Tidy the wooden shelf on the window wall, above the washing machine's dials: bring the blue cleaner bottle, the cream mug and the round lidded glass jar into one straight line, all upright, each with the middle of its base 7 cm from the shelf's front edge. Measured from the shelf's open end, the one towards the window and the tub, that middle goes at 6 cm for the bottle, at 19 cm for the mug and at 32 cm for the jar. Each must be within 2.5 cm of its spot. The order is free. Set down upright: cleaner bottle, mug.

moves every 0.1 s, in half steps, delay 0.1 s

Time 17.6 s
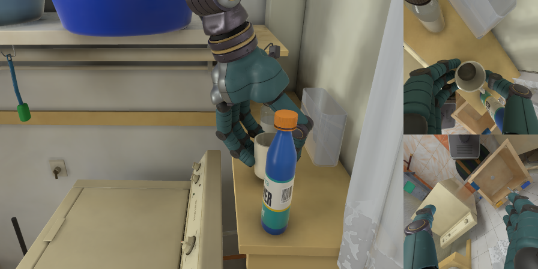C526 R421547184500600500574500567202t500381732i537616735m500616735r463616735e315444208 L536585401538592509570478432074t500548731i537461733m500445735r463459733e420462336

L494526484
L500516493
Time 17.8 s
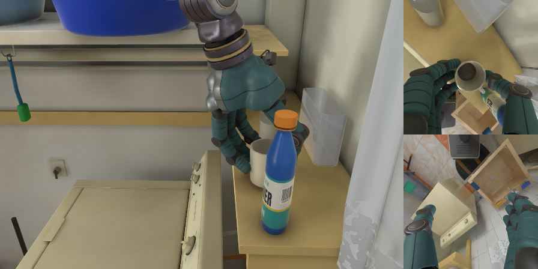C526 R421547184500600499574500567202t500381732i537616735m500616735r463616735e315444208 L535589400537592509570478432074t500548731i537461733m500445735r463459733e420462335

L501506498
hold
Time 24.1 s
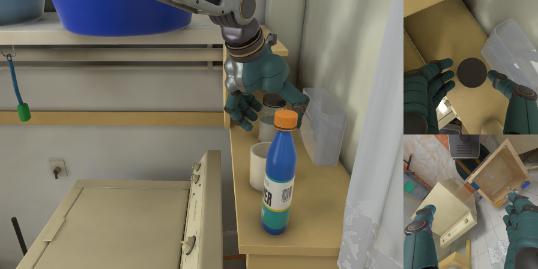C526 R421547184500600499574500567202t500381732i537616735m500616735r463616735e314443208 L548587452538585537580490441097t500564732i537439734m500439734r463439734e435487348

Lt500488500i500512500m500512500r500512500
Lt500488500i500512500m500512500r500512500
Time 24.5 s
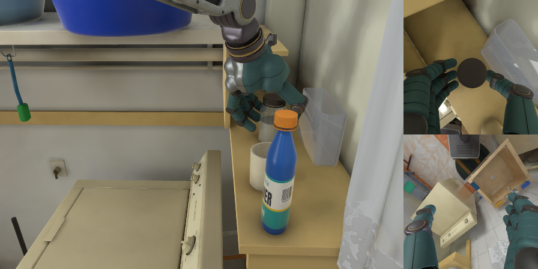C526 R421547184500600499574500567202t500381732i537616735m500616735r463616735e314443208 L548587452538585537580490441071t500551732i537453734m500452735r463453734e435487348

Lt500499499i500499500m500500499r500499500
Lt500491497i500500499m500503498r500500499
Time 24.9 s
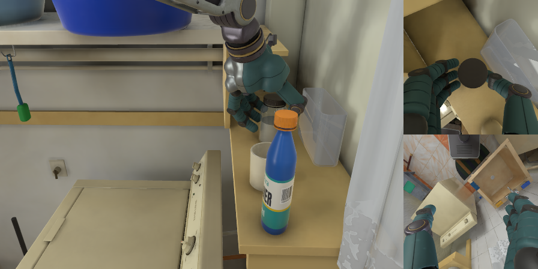C526 R421547184500600499574500567202t500381732i537616735m500616735r463616735e314443208 L548587452538585537580490441066t500545731i537457733m500451734r463457733e435487348

L499498497t500481494m500515497r500507498
Lt500479495i500511498m500524496r500509499
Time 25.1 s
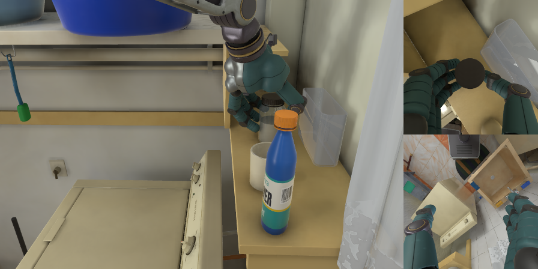C526 R421547184500600499574500567202t500381732i537616735m500616735r463616735e314443208 L548587452538585537580490441064t500542730i537460733m500450734r463462732e435487348

Lt500480495
Li500511498
Lt500478494r500506499
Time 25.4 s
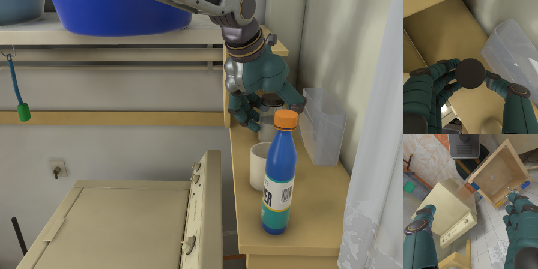C526 R421547184500600499574500567202t500381732i537616735m500616735r463616735e314444208 L548587452538585537580490441064t500544730i537461733m500451735r463464733e435487348

L501496496
L496480488500496500500
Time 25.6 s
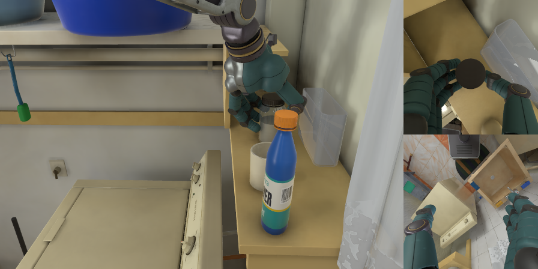C526 R421547184500600499574500567202t500381732i537616735m500616735r463616735e315444208 L548587452538585537580490441064t500543730i537461733m500451735r463463733e435487348

L489464476500494500500
L480460451500490500500
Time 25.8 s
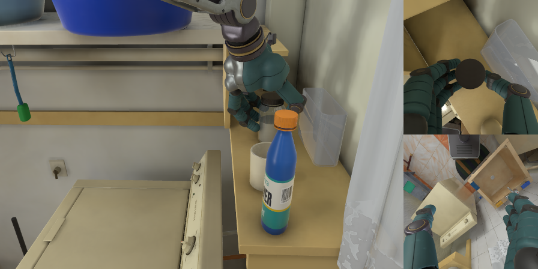C526 R421547185500600499574500567202t500381732i537616735m500616735r463616735e315444208 L547584450537585537581490443064t500543730i537461733m500451735r463464733e434484345

L468470433500484500500
L464486421500484500500
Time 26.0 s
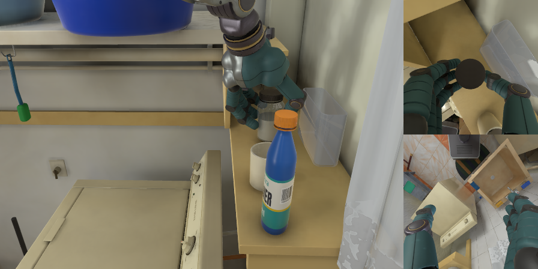C526 R421547184500600499574500567202t500381732i537616735m500616735r463616735e315444208 L544581444536585539584489447064t500543730i537461733m500451735r463464733e433478339

L463500425502488501500
L469518438501492503500
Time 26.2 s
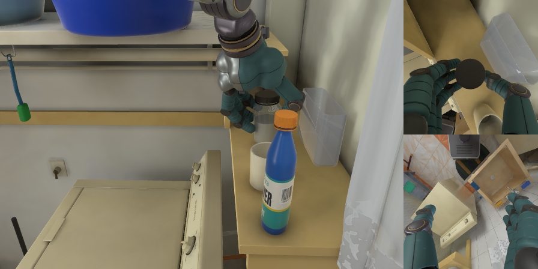C526 R421547184500600499574500567202t500381732i537616735m500616735r463616735e315444208 L540581436535584541586488451064t500543730i537461733m500451735r463464733e430473331

L478528454
L489528473
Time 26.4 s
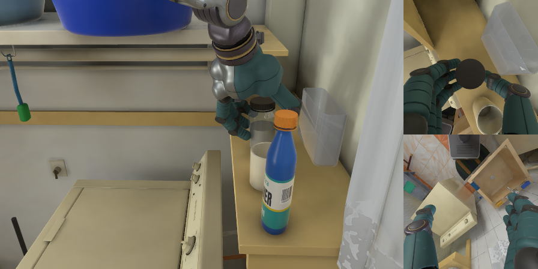C526 R421547184500600499574500567202t500381732i537616735m500616735r463616735e315444208 L537584432534584542587488452064t500543730i537461733m500451735r463464733e429471327

L497520486
L501508496
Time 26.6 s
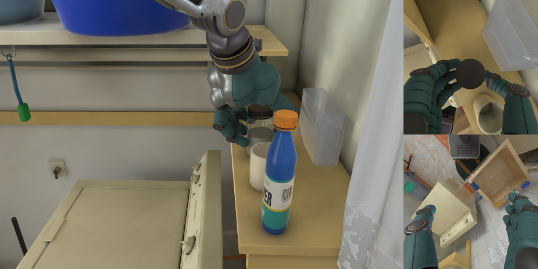C526 R421547184500600499574500567202t500381732i537616735m500616735r463616735e314444208 L536587431534584542587489452064t500543730i537461733m500451735r463464733e430472326

hold
L499502497499500502500
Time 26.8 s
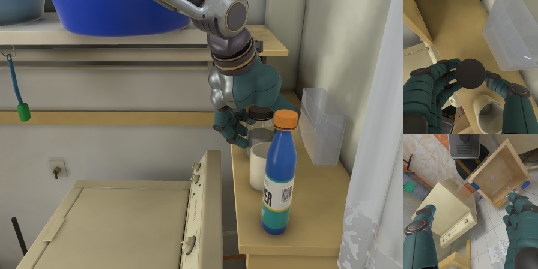C526 R421547184500600499574500567202t500381732i537616735m500616735r463616735e314443208 L536587430533585541587489452064t500543730i537461733m500451735r463464733e430472326

hold
L502498497
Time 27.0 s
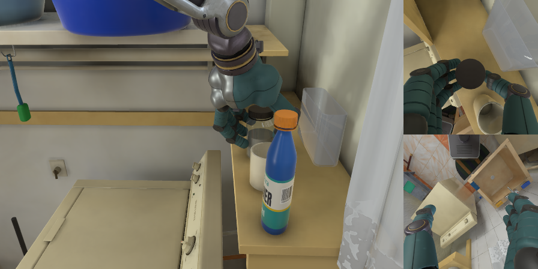C526 R421547184500600499574500567202t500381732i537616735m500616735r463616735e314443208 L536587431533585541587490452064t500543730i537461733m500451735r463464733e430472327

hold
hold
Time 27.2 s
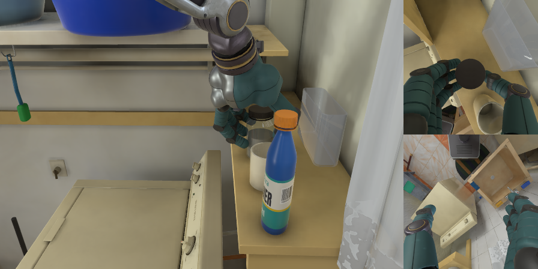C526 R421547184500600499574500567202t500381732i537616735m500616735r463616735e314444208 L537587430533585541587490452064t500543730i537461733m500451735r463464733e431472327

hold
hold
Lt500479495m500523495
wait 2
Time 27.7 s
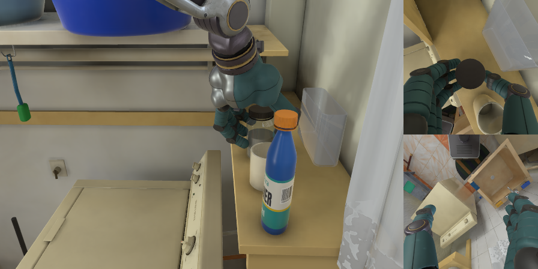C526 R421547184500600499574500567202t500381732i537616735m500616735r463616735e314443208 L536587430533585541587490452064t500544731i537461733m500451735r463464733e430472327

Lt500479495i500509498m500521495
Lt500490498i500504499m500510498r500502499
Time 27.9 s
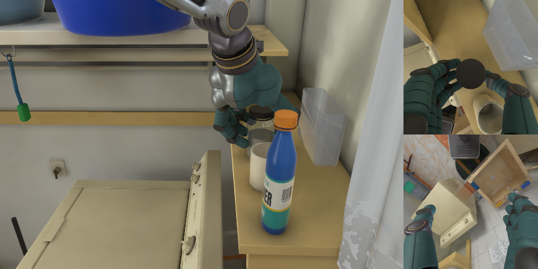C526 R421547184500600499574500567202t500381732i537616735m500616735r463616735e314443208 L536587430533585541587490452065t500544731i537461733m500451735r463464733e430472327

Lt500500499i500499500m500500501r500499500
Lt500501500m500499500
Lt500501500i500498500m500498500r500498500
Lt500501500i500498500m500498500r500497500
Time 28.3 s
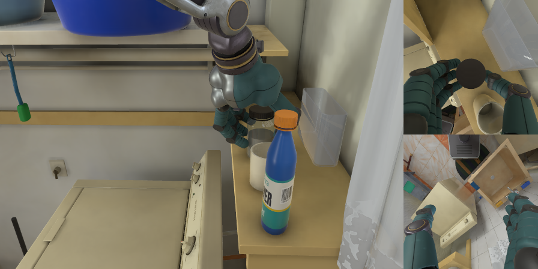C526 R421547184500600499574500567202t500381732i537616735m500616735r463616735e314443208 L536587430533585541587490452068t500546731i537460733m500450735r463463733e430472327

Lt500503500i500497500m500497500r500496500
Lt500510500i500489501m500492500r500487501
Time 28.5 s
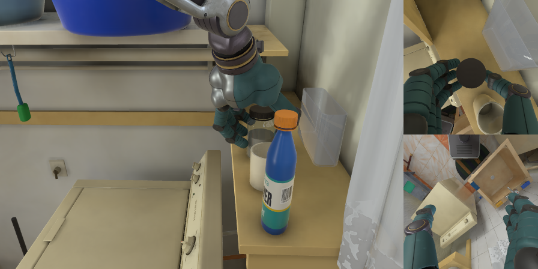C526 R421547184500600499574500567202t500381732i537616735m500616735r463616735e314443208 L536587430533585541587490452072t500548731i537457733m500448735r463459733e430472327

Lt500517500i500483501m500488499r500481501
Li500483500m500489499r500482501
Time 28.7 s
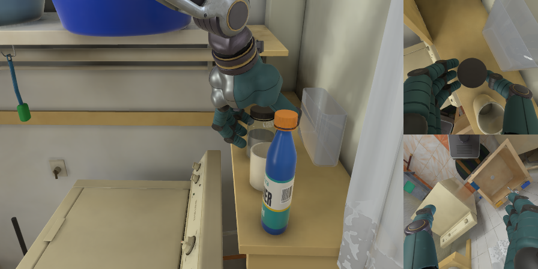C526 R421547184500600499574500567202t500381732i537616735m500616735r463616735e314443208 L536587430533585541587490452085t500555731i537449734m500442735r463450734e430472327

Li500490500m500494499
Lt500504501m500499500r500495501
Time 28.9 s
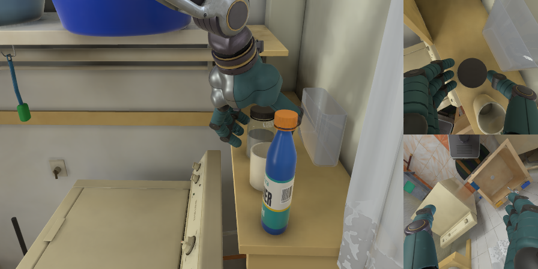C526 R421547184500600499574500567202t500381732i537616735m500616735r463616735e314443208 L536587430533585541587490452099t500564731i537440734m500436734r463440734e430472327

Li500498500m500502500
hold
hold
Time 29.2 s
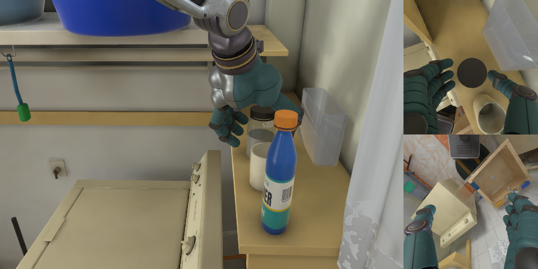C526 R421547184500600499574500567202t500381732i537616735m500616735r463616735e314443208 L536587430533585541587490452099t500564732i537439734m500438735r463439735e430472327

L494480487
L486458474
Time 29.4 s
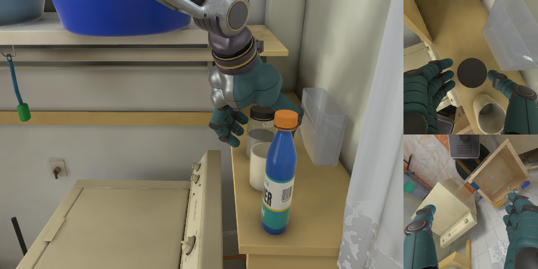C526 R421547184500600499574500567202t500381732i537616735m500616735r463616735e314444208 L536586430533585541587490452098t500564732i537438734m500438735r463439735e430471326

L478430461
L470416454
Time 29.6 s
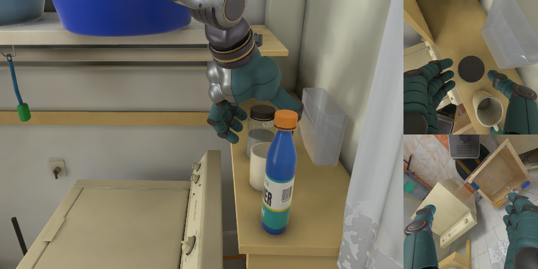C526 R421547184500600499574500567202t500381732i537616735m500616735r463616735e315444208 L534579426533585541587489452098t500564732i537438734m500438735r463439735e426466323

L466408458
L459408463
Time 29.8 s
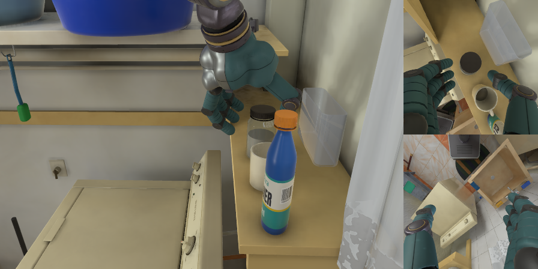C526 R421547184500600499574500567202t500381732i537616735m500616735r463616735e315444208 L530569422534585541587489452098t500564732i537438734m500438735r463439735e419459320

L450412474
L446418481
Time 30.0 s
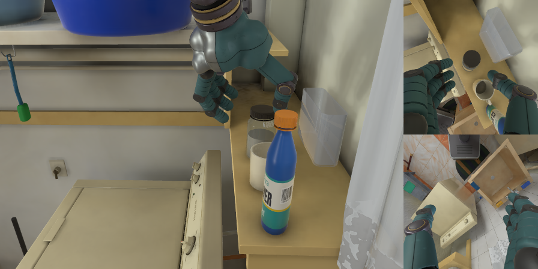C526 R421547184500600500574500567202t500381732i537616735m500616735r463616735e315444208 L525560419534585541587489452098t500564732i537438734m500438735r463439735e412452318

L451434491
L459452497
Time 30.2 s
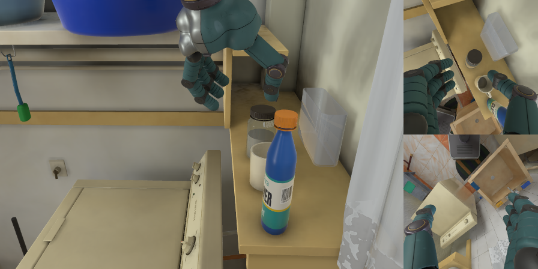C526 R420547184500600500574500567202t500381732i537616735m500616735r463616735e315444208 L518552418534585541587488452098t500564732i537438734m500438735r463439735e405447318

L478476500
hold
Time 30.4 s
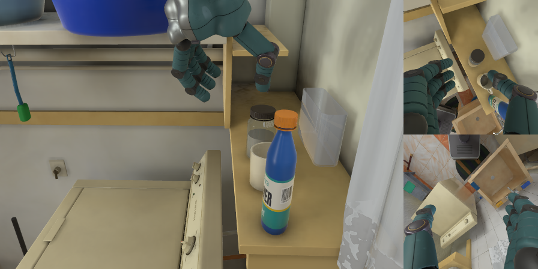C526 R420547184500600500574500567202t500381732i537616735m500616735r463616735e315444208 L516550418534585541587488452098t500564732i537438734m500438735r463439735e402444319

hold
hold
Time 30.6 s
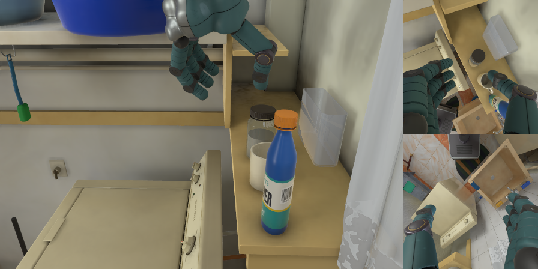C526 R421547184500600499574500567202t500381732i537616735m500616735r463616735e315444208 L516550418533585541587489452098t500564732i537438734m500438735r463439735e402445319

hold
hold
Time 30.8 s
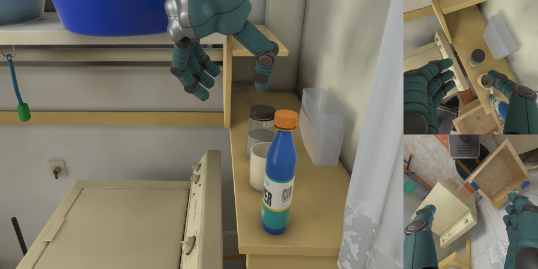C526 R421547184500600499574500567202t500381732i537616735m500616735r463616735e315444208 L516550418533585541587490452098t500564732i537438734m500438735r463439735e403445319

L500498500
hold
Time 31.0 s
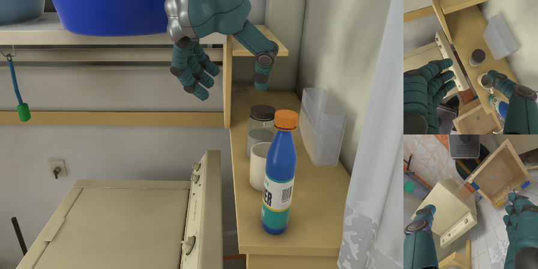C526 R421547184500600499574500567202t500381732i537616735m500616735r463616735e314443208 L516550418533585541587490452098t500564732i537438734m500438735r463439735e403445319

hold
L502500497
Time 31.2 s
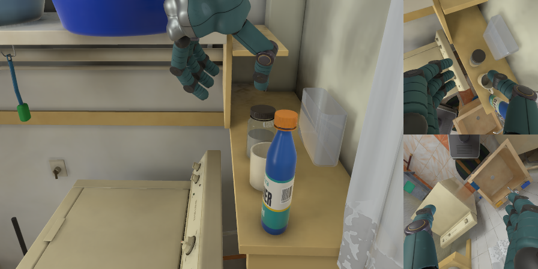C526 R421547184500600499574500567202t500381732i537616735m500616735r463616735e314443208 L516550418533585541587489452098t500564732i537438734m500438735r463439735e403445319

hold
hold
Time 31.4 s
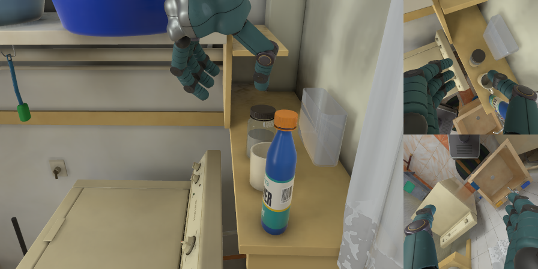C526 R421547184500600499574500567202t500381732i537616735m500616735r463616735e315444208 L516550418533585541587490452098t500564732i537438734m500438735r463439735e403445319

hold
hold
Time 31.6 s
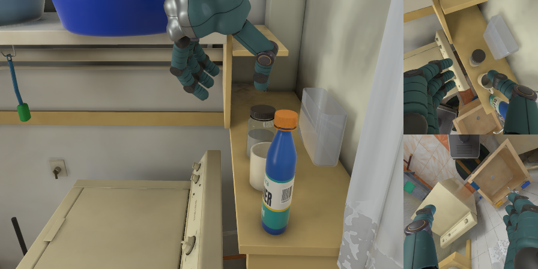C526 R421547184500600499574500567202t500381732i537616735m500616735r463616735e314444208 L516550418533585541587490452098t500564732i537438734m500438735r463439735e403445319

hold
hold
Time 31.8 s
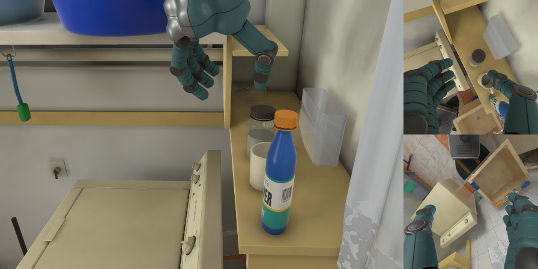C526 R421547184500600499574500567202t500381732i537616735m500616735r463616735e314444208 L516550418533585541587490452098t500564732i537438734m500438735r463439735e403445319

hold
hold
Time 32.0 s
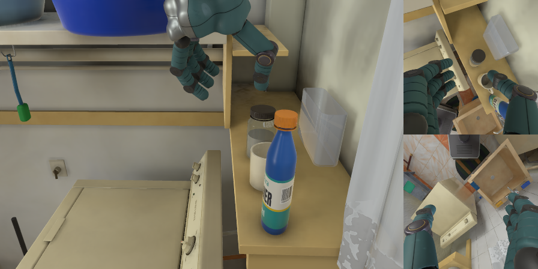C526 R421547184500600499574500567202t500381732i537616735m500616735r463616735e314444208 L516550418533585541587490452098t500564732i537438734m500438735r463439735e403445319

done
